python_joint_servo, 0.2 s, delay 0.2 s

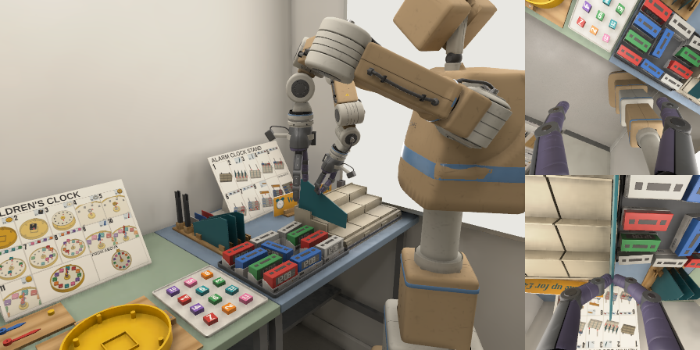R joints 109 7 -129 127 -70 -21 148, 361 -216 189, 38 -19 -91, 52 85 3, 0, tips 0 -8 145, 0 7 146. L joints 118 22 -101 105 -83 25 -98, 368 181 338, 0 0 -100, 0 -100 0, 126, tips 0 75 146, 0 -74 147. Torso joints 666. Base. Camera 230 1075 636, 24 -93 -29, -97 -24 -3
right.servo_j([1.906, 0.124, -2.243, 2.218, -1.224, -0.359, 2.581])
right.gripper.move(0.000)
right.move_thumb(0.000, -0.008, 0.145)
right.move_index(0.000, 0.007, 0.146)
left.servo_j([2.066, 0.391, -1.762, 1.832, -1.457, 0.438, -1.719])
left.gripper.move(0.126)
left.move_thumb(0.000, 0.075, 0.146)
left.move_index(0.000, -0.074, 0.147)
torso.move(0.666)
base.move(0.000, 0.000, 0.000)

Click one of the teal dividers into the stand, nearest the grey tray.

right.servo_j([1.848, 0.130, -2.273, 2.165, -1.205, -0.409, 2.537])
right.move_thumb(0.000, 0.019, 0.128)
right.move_index(0.000, -0.033, 0.116)
left.servo_j([2.066, 0.391, -1.762, 1.831, -1.457, 0.439, -1.720])
